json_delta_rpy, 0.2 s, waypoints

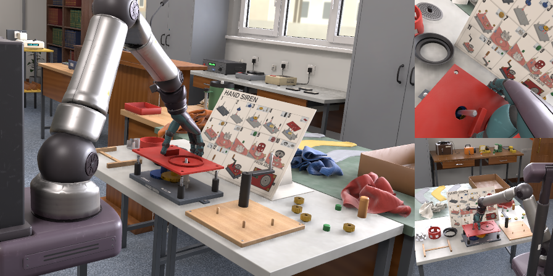R 526 278 88, -26 3 -97, 97 -1 -26, 96, tips 15 -1 125, 21 113 119, 4 111 123, -13 114 117, -28 105 102. Base. Camera -333 -917 489, 61 75 -23, 78 -62 8

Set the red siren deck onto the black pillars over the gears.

{"arm": {"position": {"x": 0.2, "y": 0.0, "z": 0.1}, "rotation": {"roll": -0.8, "pitch": 0.1, "yaw": 0.0}, "grip": 0.87, "thumb": {"thumb_x": 1.1, "thumb_y": 49.9, "thumb_z": -6.0}, "index": {"index_x": -0.4, "index_y": -27.6, "index_z": 5.2}, "middle": {"middle_x": 0.2, "middle_y": -19.5, "middle_z": 2.0}, "ring": {"ring_x": -0.1, "ring_y": -5.1, "ring_z": 1.3}, "little": {"little_x": 0.1, "little_y": 0.1, "little_z": 0.3}}, "base": {"forward": -0.1, "left": 0.1, "turn_left": 0.0}}
